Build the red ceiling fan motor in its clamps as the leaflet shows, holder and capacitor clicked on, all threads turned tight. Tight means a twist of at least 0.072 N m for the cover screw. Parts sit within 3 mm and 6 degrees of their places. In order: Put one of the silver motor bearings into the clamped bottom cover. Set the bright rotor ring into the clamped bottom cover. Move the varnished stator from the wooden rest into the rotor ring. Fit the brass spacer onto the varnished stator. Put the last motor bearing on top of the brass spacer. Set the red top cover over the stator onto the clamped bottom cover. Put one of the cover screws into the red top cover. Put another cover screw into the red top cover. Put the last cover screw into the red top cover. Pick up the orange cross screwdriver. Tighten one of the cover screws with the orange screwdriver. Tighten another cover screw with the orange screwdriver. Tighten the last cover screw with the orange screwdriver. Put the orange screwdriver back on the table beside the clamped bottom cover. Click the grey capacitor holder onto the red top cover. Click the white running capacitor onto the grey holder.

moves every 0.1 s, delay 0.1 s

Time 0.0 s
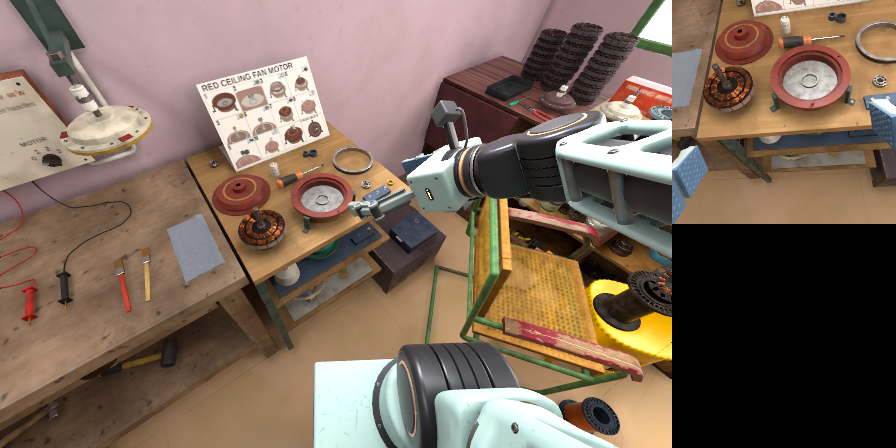C552 R520586342452567557573493568138e535505223

hold
B503498505
B510493517
B520487533
B530481548
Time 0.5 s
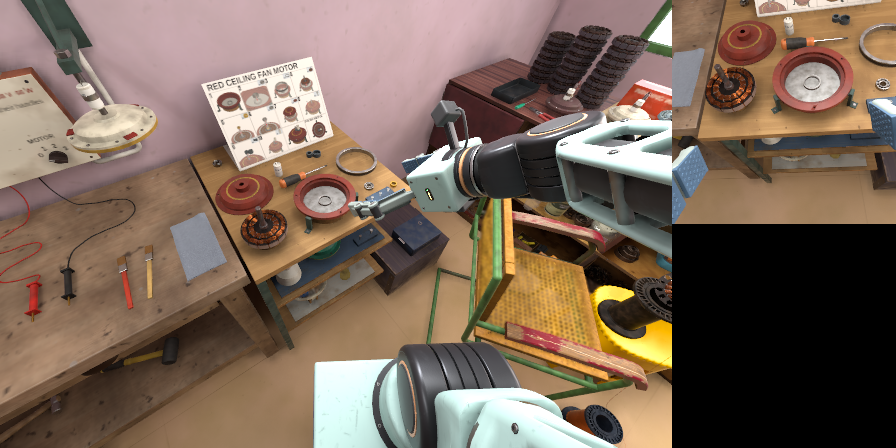C552 R520586342452567557573493568138e535505222

B537477559
B541475566
B543474569
B542475568
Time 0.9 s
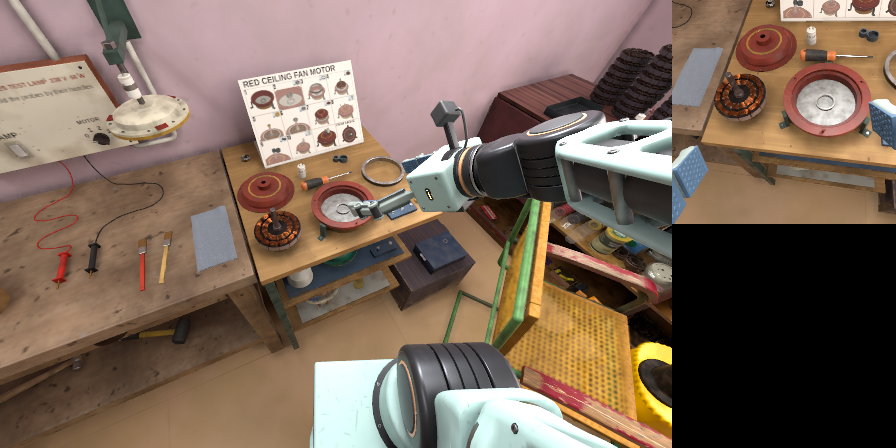C552 R520586342452567557573493568138e533505221

B538477562
B532481552
B523486538
B513492523
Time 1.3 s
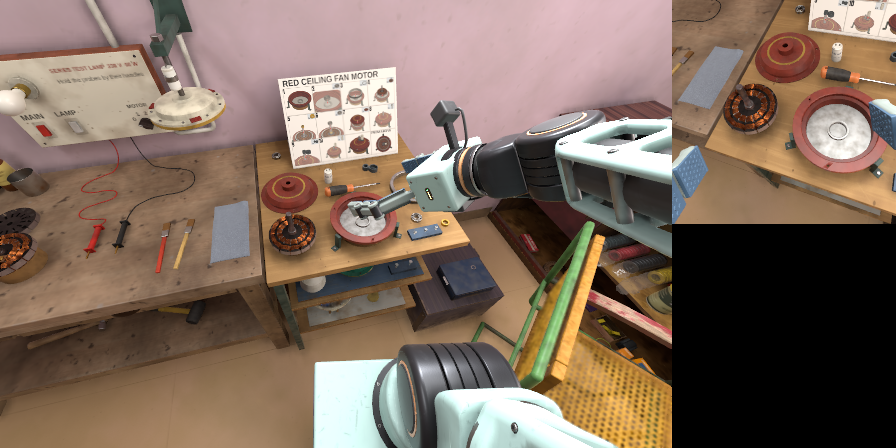C552 R520587342452567557573493569138e534505221

hold
hold
hold
hold
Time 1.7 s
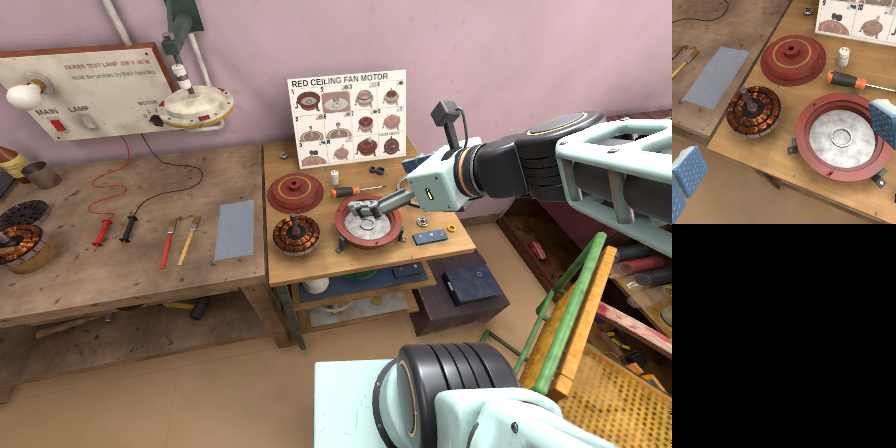C552 R520586342452567557573493569138e535505223

hold
hold
hold
Re506501498
Re513503496
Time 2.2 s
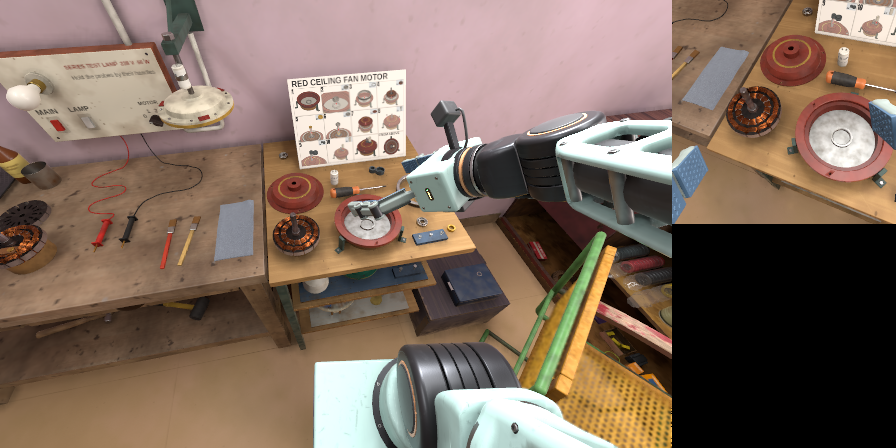C552 R520586342452567557573493568138e535505223

Re517504495
Re518504495
Re519504496
R504503503498500498460
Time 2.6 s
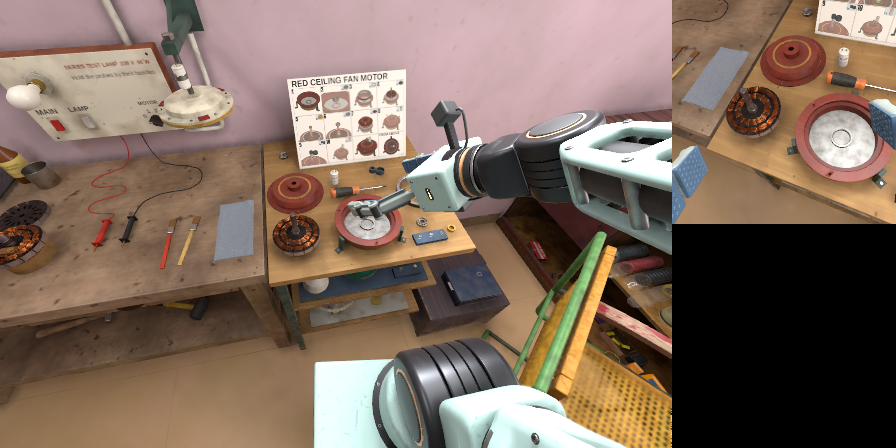C552 R520586342452567557573493569138e542507221

R512507510495501495460e499492520
R521514519491501492460
R529521527487502489460
R535526531485503487460
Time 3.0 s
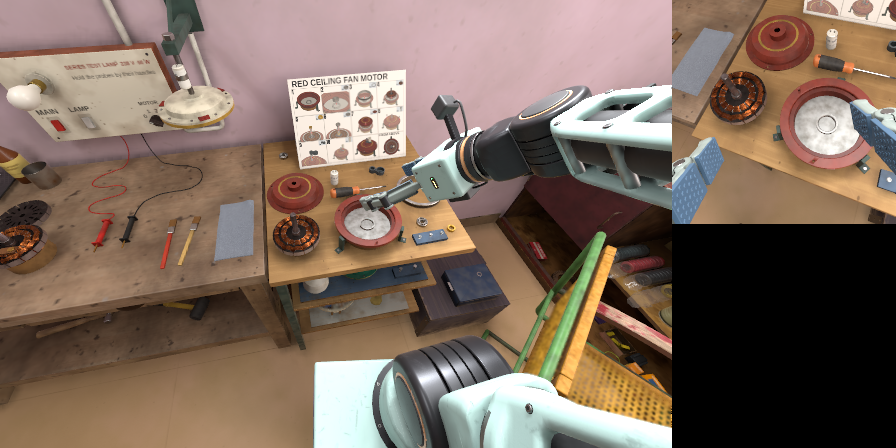C552 R527591348459576551573494568108e543503230

R537530532484502486460e486488573
R536531530485502487463
R536533530487502488500
R534535528488503489500
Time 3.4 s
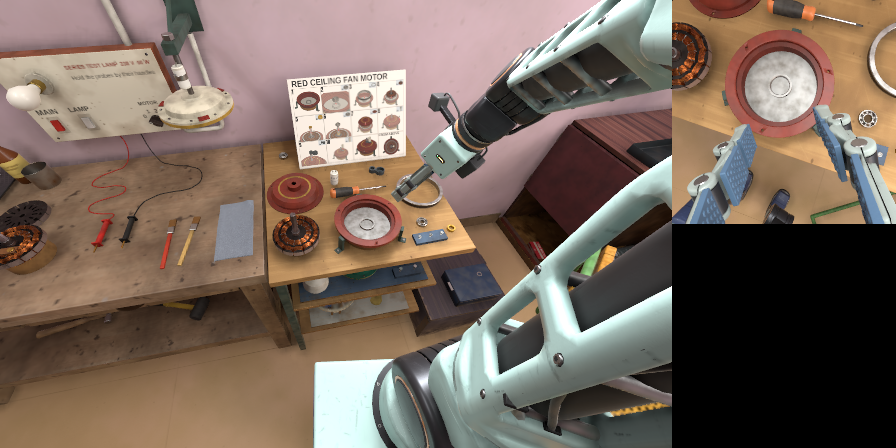C552 R542604361476592532574496568050e536498261

R533538527488502490500
R533540526489502491500
R531541523491502492500
R529543521492502493500
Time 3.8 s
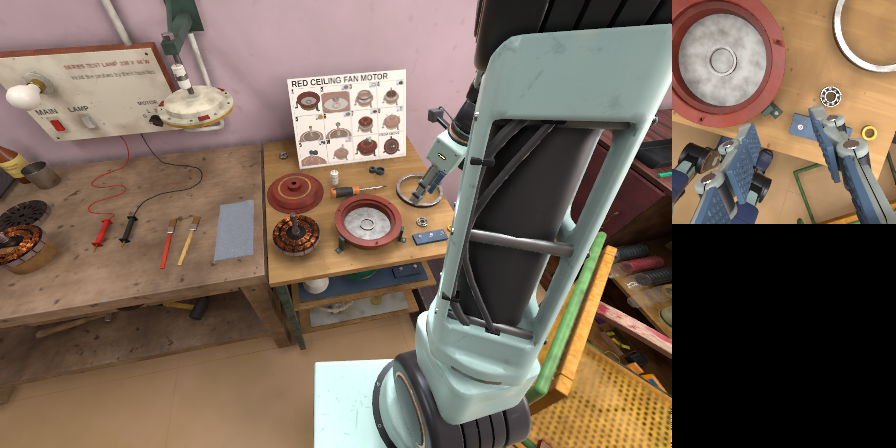C552 R557620372489598515575499566049e529504292

R526545520493502494500
R524547517494502494500
R521548514495502495500
R516543510496501497500
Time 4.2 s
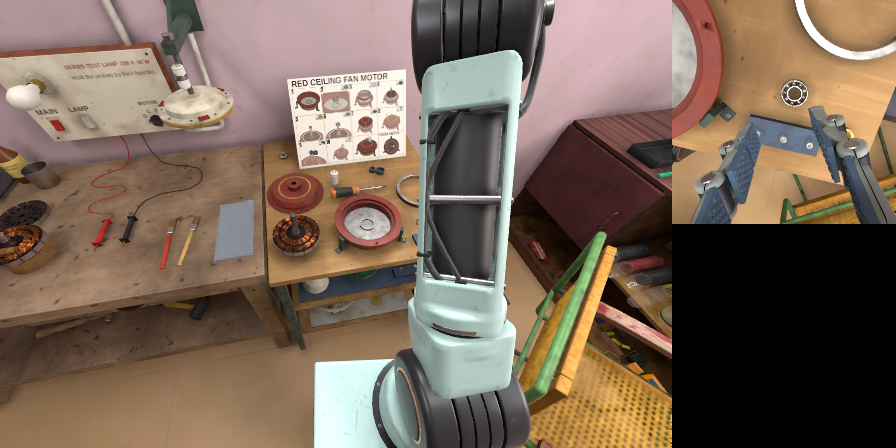C552 R568640380498600503576500565049e528519316

R510533506498501498500
R504519502
R501507500
hold
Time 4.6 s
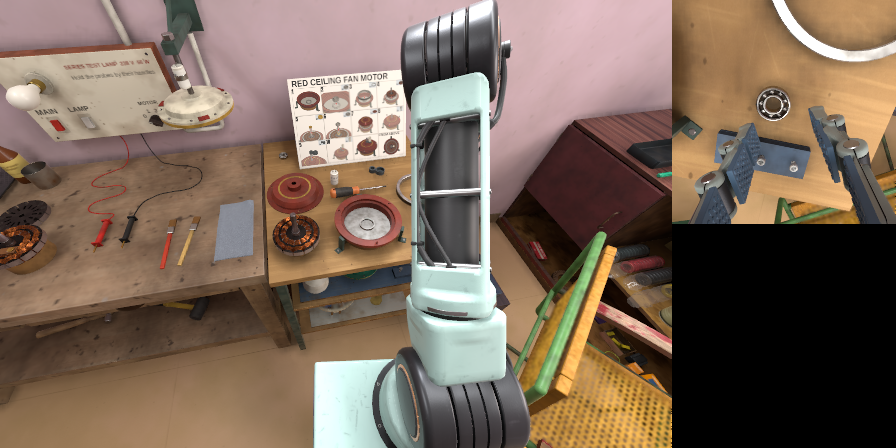C552 R571653382500600499577501564049e530529327

hold
hold
hold
R494507503
R489515505
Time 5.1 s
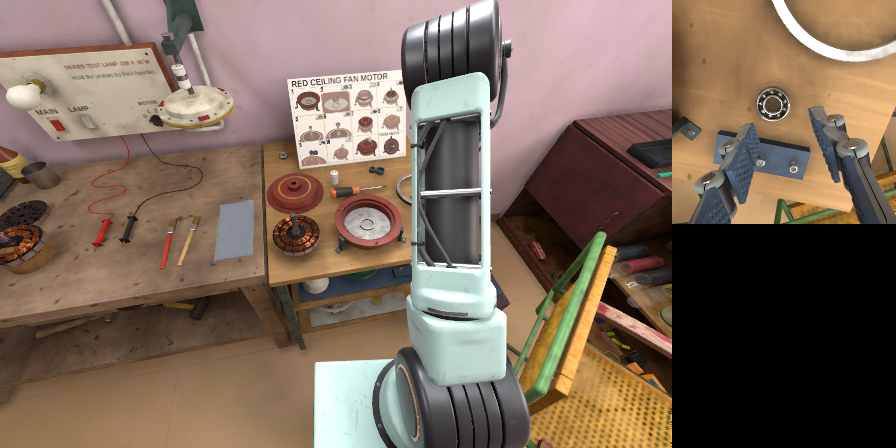C552 R571653382500600500577500564049e530529327

R489518505
R494516503
R498510501
hold
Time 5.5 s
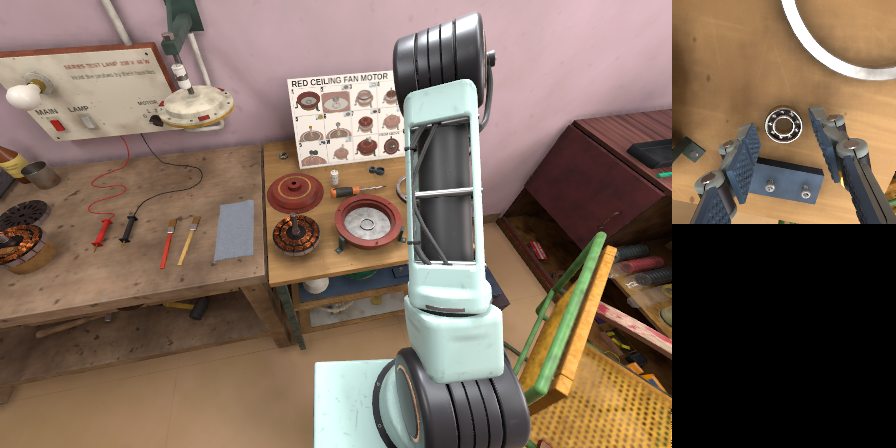C552 R567660384500600500577500564049e528533330

hold
R500499500500500500472
hold
R500500500
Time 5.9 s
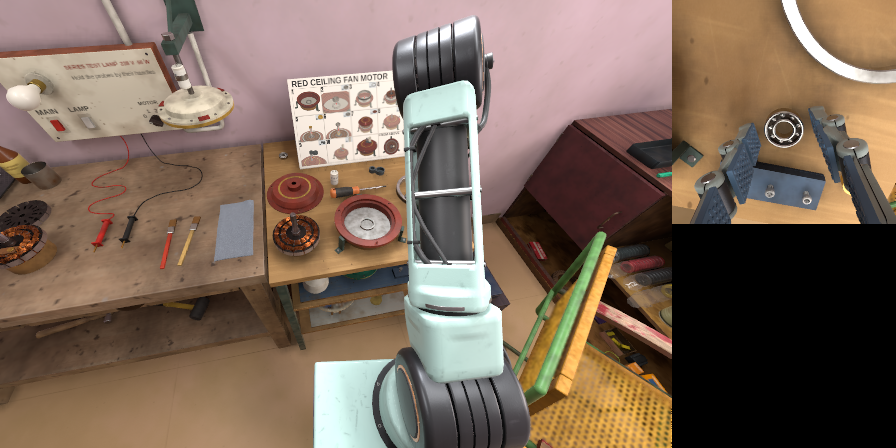C552 R567660384500600500577500564048e528533330

hold
hold
hold
hold
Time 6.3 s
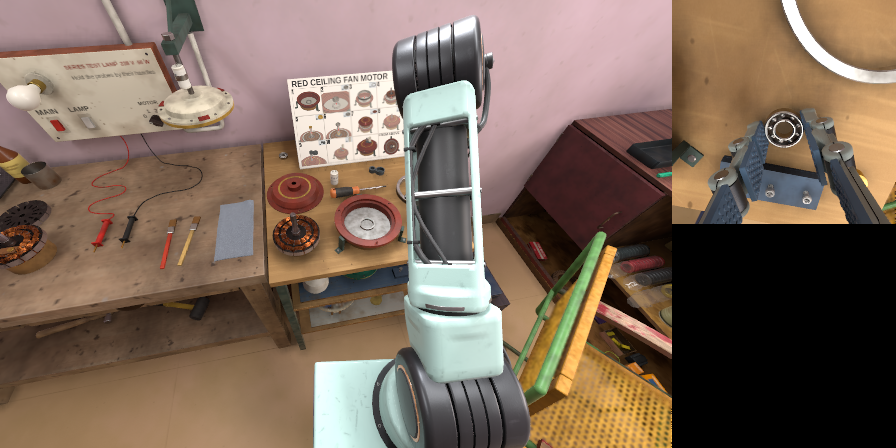C552 R567660384500600500577500564034e528533330

hold
R500495500
R499489500
R495480499501496500500
R488472498500490500500
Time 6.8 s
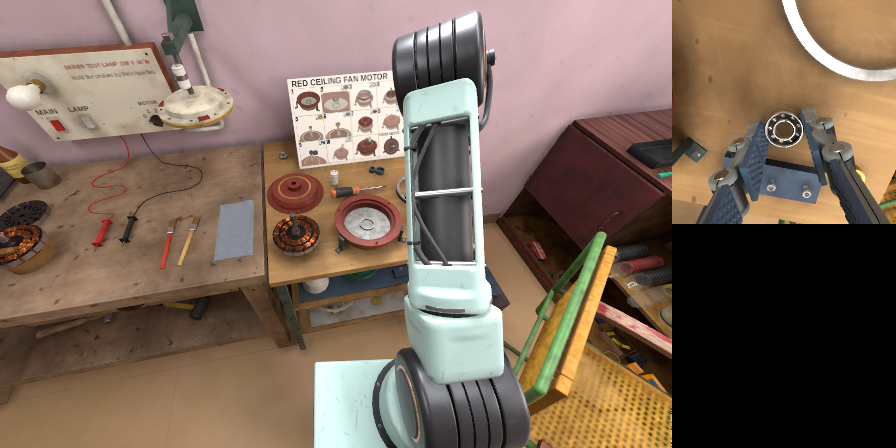C552 R567657384500600500577500564034e528532329

R475468496500486500500
R463469494499484500500
R454474492499483500500
R451480492499483500500
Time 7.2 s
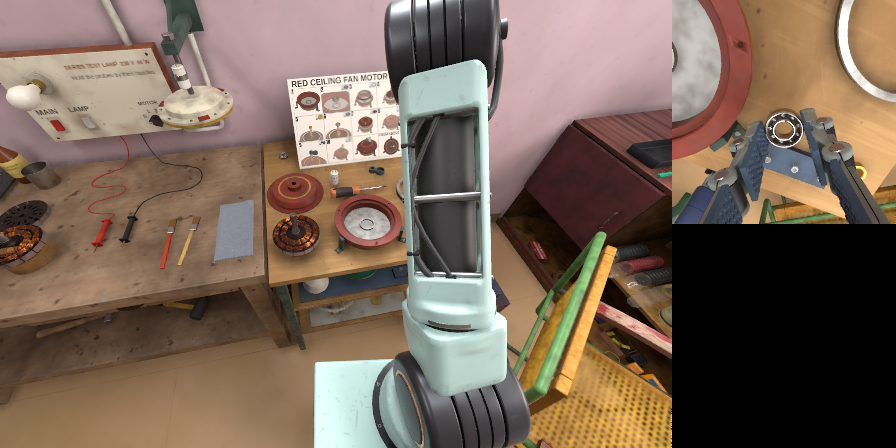C552 R555644382500600501561499579034e523523320

R450487492500483500500
R448493492500483501500
R451505492499483500500
R456515494499484500500
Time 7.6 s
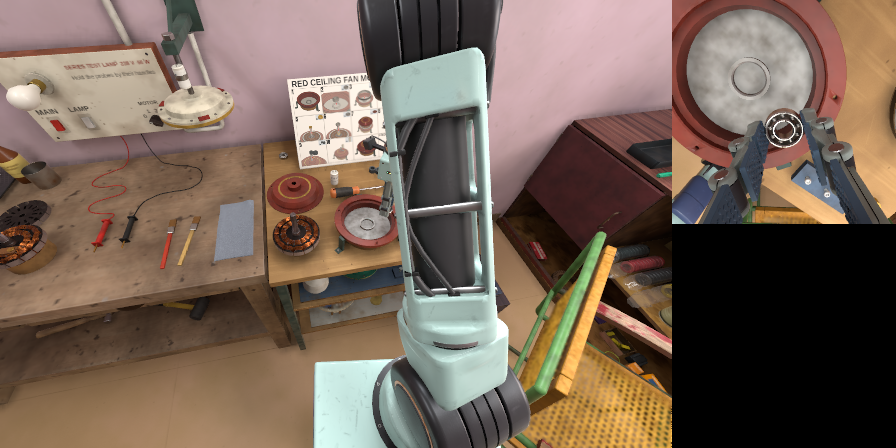C552 R533639379500600501539499592034e516516311

R472522496500488501500
R488523498500493501500
R497515499500497501500
hold
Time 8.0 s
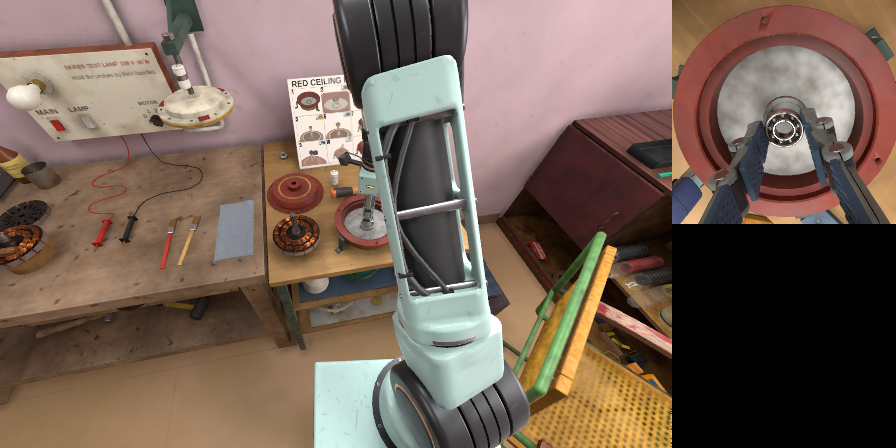C552 R522648377500600500524500597034e511519312

R500500500
hold
hold
R501502500
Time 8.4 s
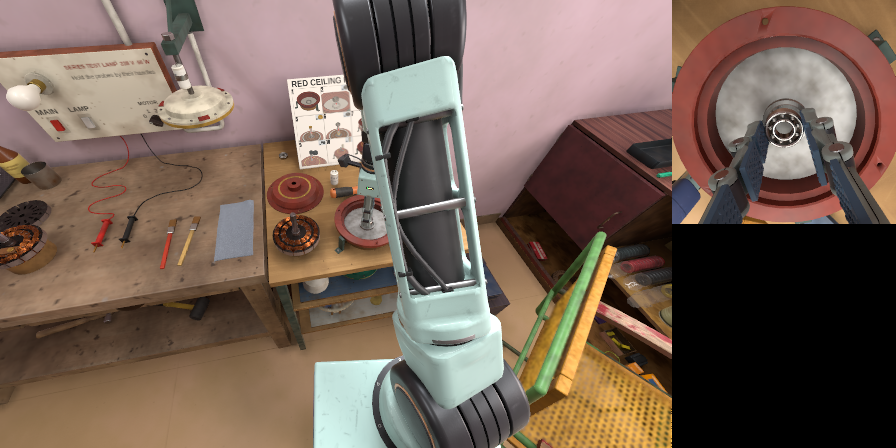C552 R522649377500600500524500597034e511519313

R502504501
R501506501499500499500
R501506501
R500505501
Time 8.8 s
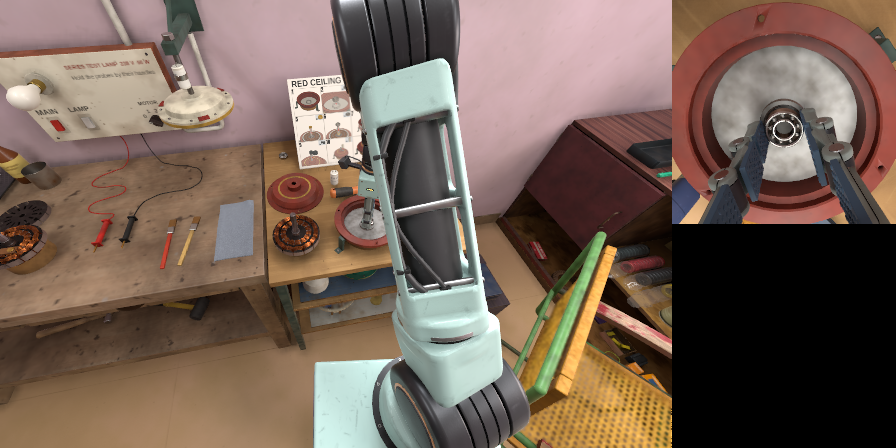C552 R522651377501600499524501597034e511520314

R500504500
hold
hold
hold
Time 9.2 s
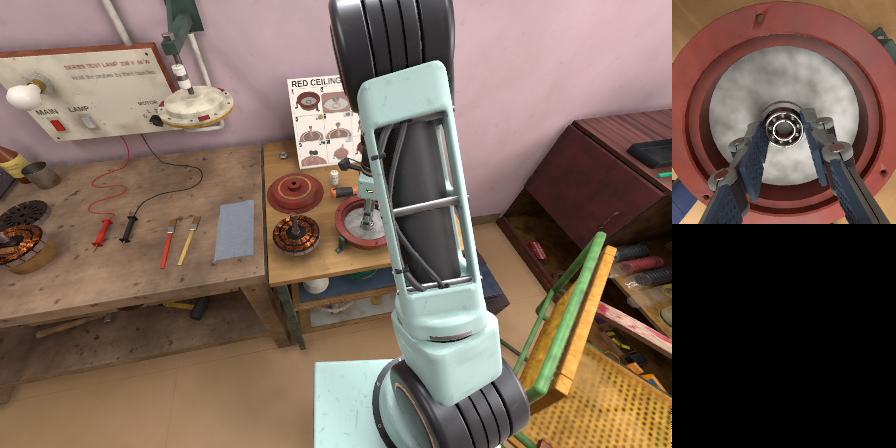C552 R522652377501600499524500597034e510521315

R500500500500500500511
hold
hold
hold
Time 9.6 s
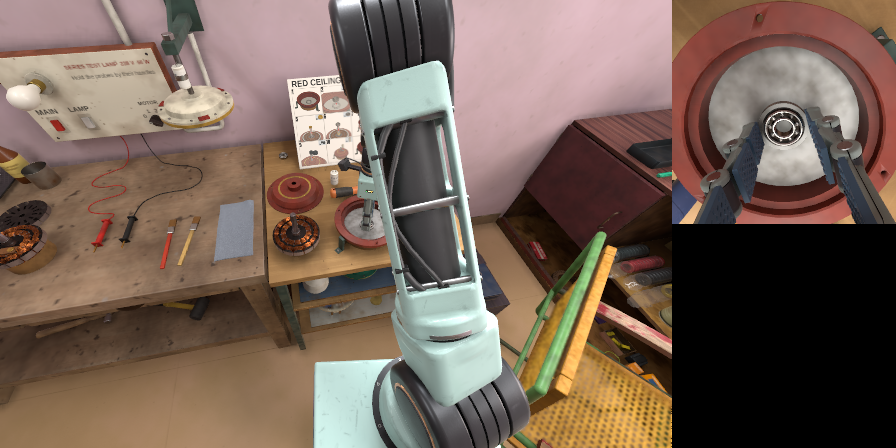C552 R522652377501600499524501597045e510521315

hold
hold
R500494500
R502487501500500500483
R510481505
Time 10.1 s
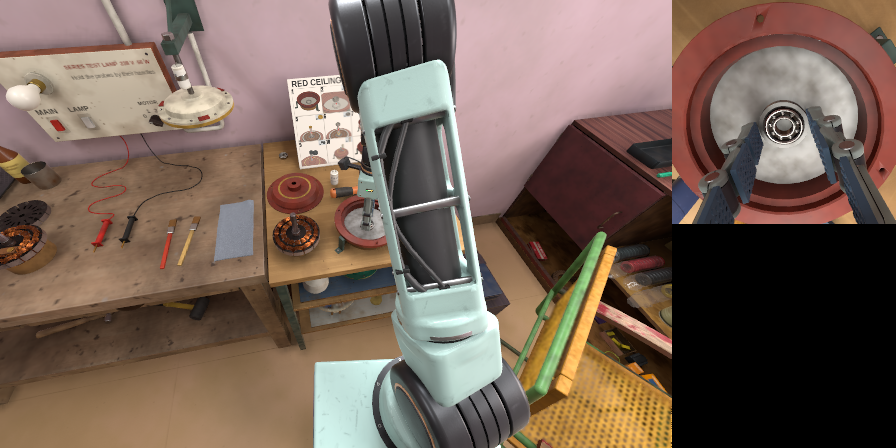C552 R522650377501600499524501597045e510521315

R520479510
R532482518500500501500
R541488523
R546495525
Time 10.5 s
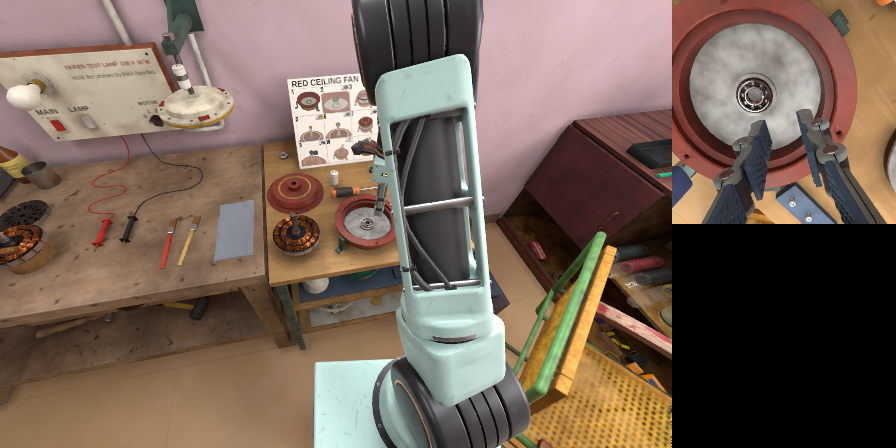C552 R533642383500600500524500597028e515519314

R547499526
R546505525
R546510524
R543517523501500500500
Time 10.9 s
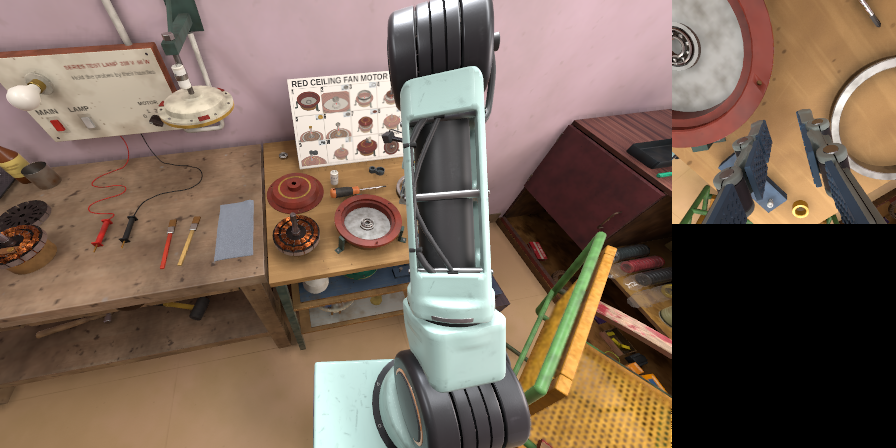C552 R553643394500600499524501597028e524526323

R538523521
R526525514
R512521507
R503512502
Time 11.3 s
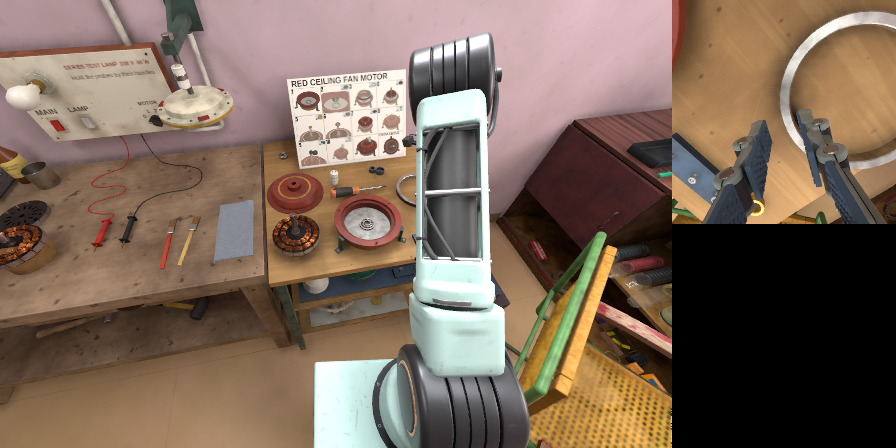C552 R567652401499600499524501597028e534537333

hold
hold
hold
hold
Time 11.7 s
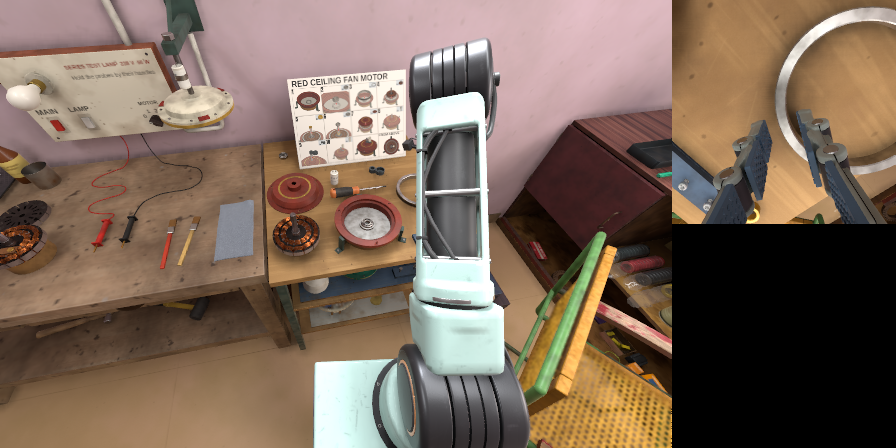C552 R568654401500600500524500597028e534539334

R499507500
R498514500501501500500
R498516500
R499513501
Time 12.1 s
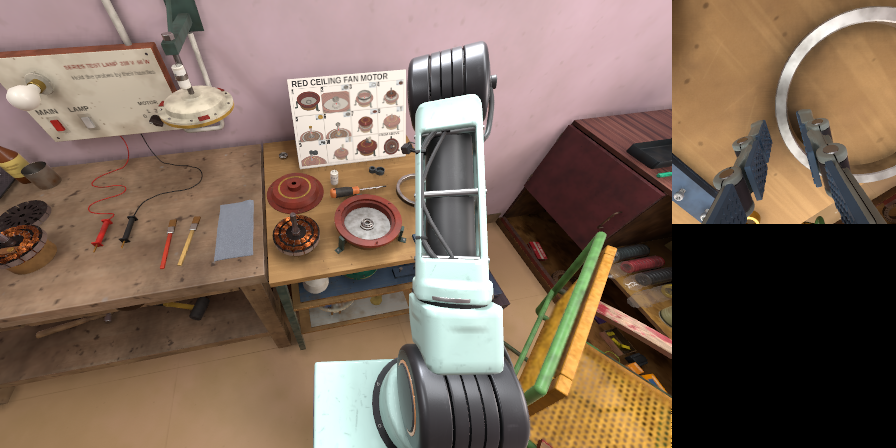C552 R567658401500600500525500597028e534540335

R500508500
hold
hold
R500499500500500499472
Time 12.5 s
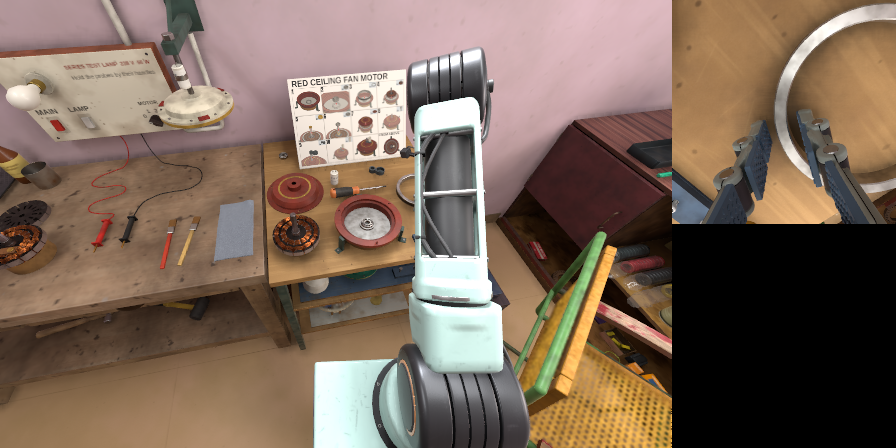C552 R567661401500600501525499597028e535541336

hold
hold
R500500500
hold
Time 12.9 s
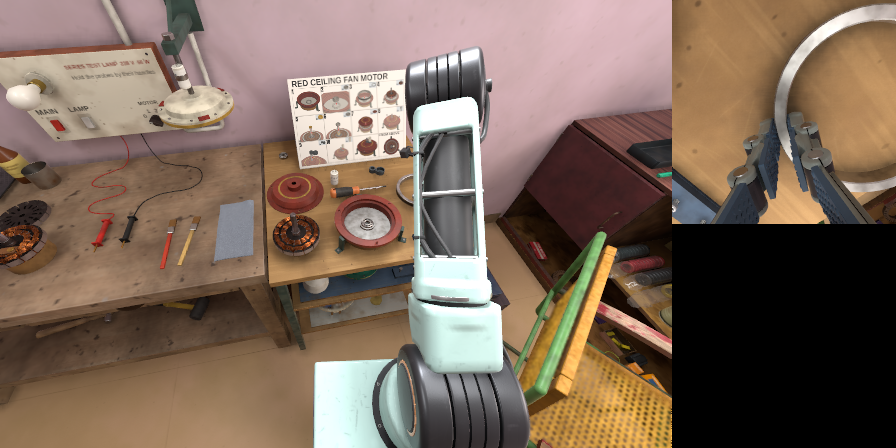C552 R567661401501600501525499597011e534541336

hold
hold
hold
R500494500
R499487500
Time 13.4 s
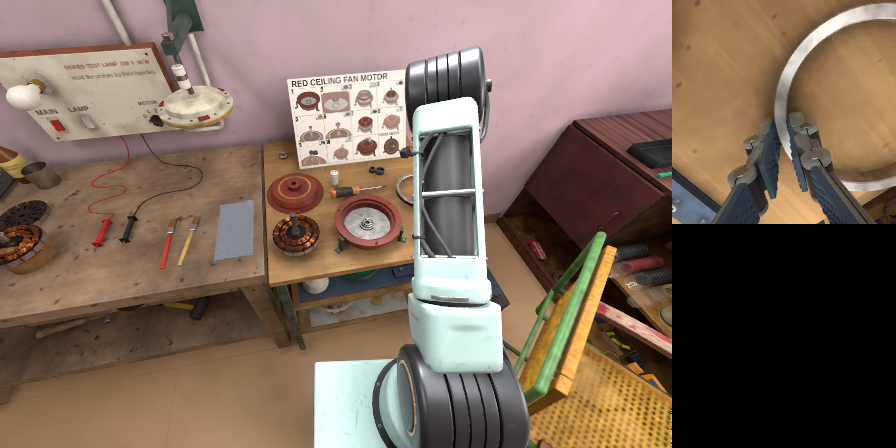C552 R567660401501600500525499597011e534541336

R494476496
R487469489501500500500
R477465480
R468468472
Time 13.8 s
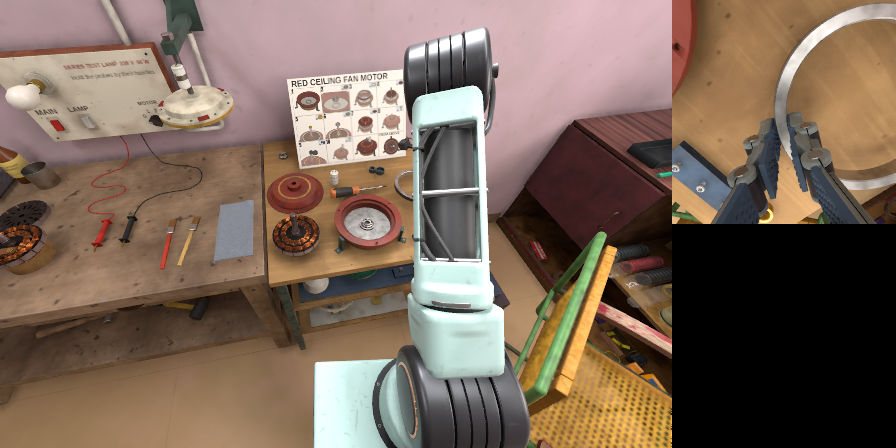C552 R563650398500600500525500597011e532536332

R462473467
R461478465
R460482464
R459485464
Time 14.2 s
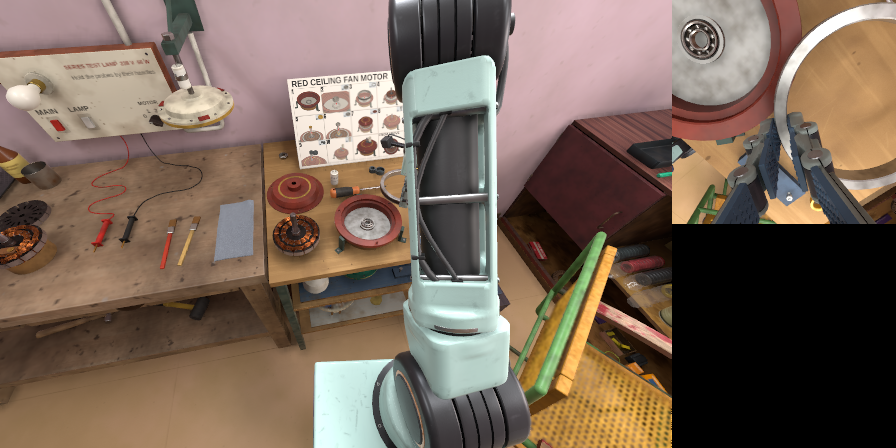C552 R547640384501600500525500597011e523521318

R458488464
R458492463
R458497463
R461503465
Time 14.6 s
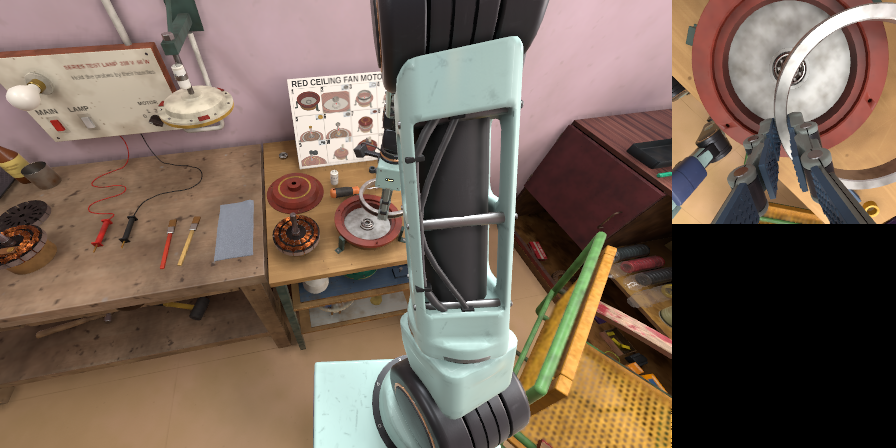C552 R529636368501600500525500597011e516511303

R473511476
R485517487
R494512495
R499503499
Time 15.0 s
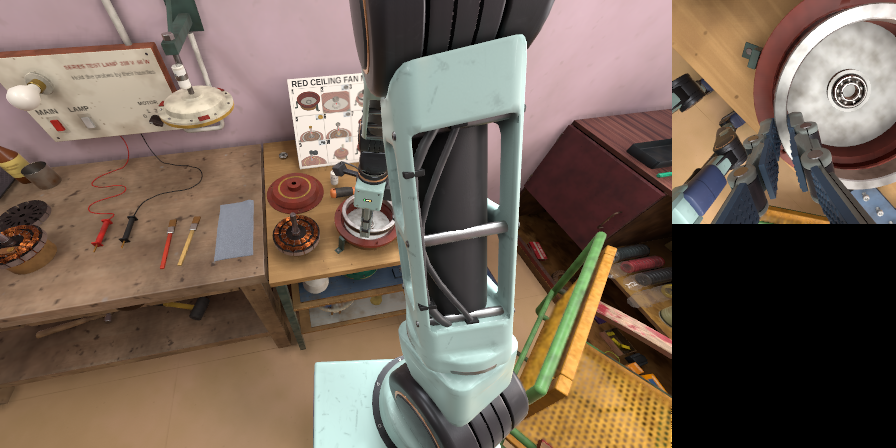C552 R518642359500600499525501597011e513509297

hold
hold
R500499501502500499500
R500501500
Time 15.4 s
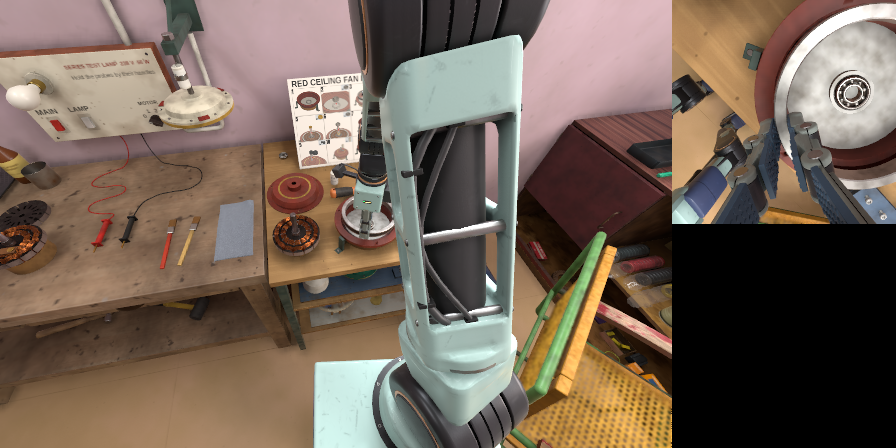C552 R518642359500600499525501597011e513509298

R499503500502500498500
R499504500
R500504500
R500504500
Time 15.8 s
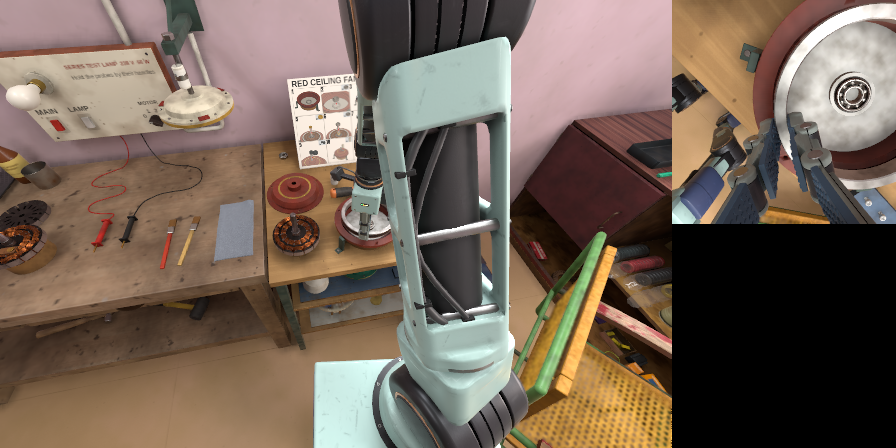C552 R518644359502600500525499597011e511510298

R501503501
R500502502
R500502502
hold
